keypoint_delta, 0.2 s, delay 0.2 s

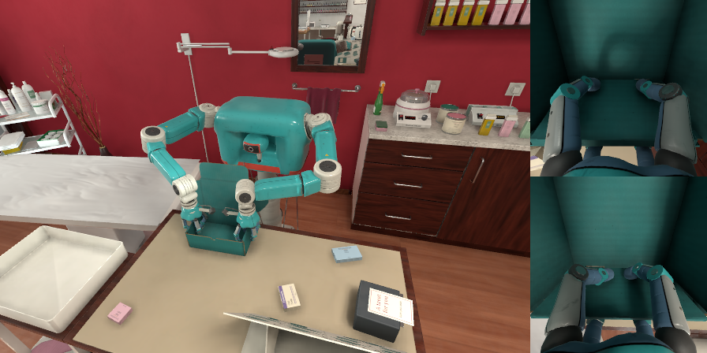R -310 777 801, 1 100 1, -85 1 -53, 11, tips 0 -18 118, 19 0 119, 0 6 119, -6 0 120. L -89 776 752, 1 100 0, -53 0 85, 40, tips 0 40 123, 41 0 124, 0 -13 124, -13 0 124. Base. Camera 817, -2 56 83, 100 4 0

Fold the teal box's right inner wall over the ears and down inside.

R500505500491501496510501508t500515491i473500482m500470473r532500470 L500500499520501468478501535t500466486i454500477m500539464r538500465 B500500500
